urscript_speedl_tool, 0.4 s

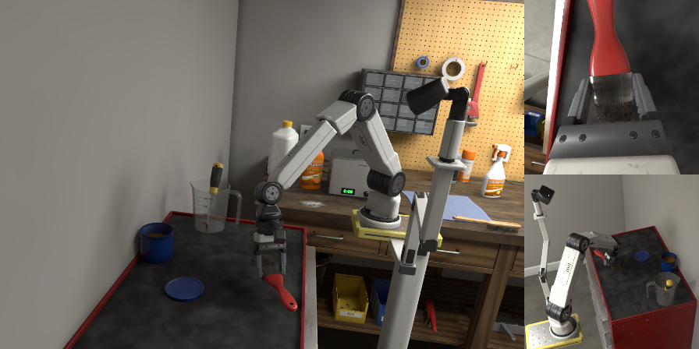R 68 555 912, 11 94 -32, -94 0 -34, 50. Camera 617, 3 32 95, 100 -8 0

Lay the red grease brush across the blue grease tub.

speedl(in_tool([-0.137, 0.190, -0.121, -0.23, 0.01, 0.66]), a=5)
rq_move(103)
